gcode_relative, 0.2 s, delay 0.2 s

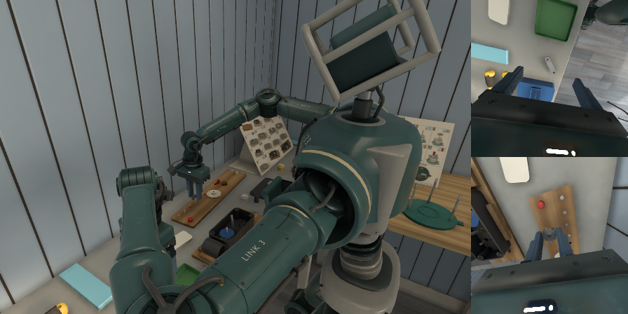R 521 4 943, 0 0 -100, 100 3 0, 27. L 328 366 1028, 0 0 -100, -100 -1 0, 99. Base. Camera -48 632 1494, 48 -76 -43, -84 -54 1

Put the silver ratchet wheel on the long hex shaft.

T1 G91 G1 X-47.1 Y3.8 Z14.5 A0.1 B0.3 C-5.8 S0.4
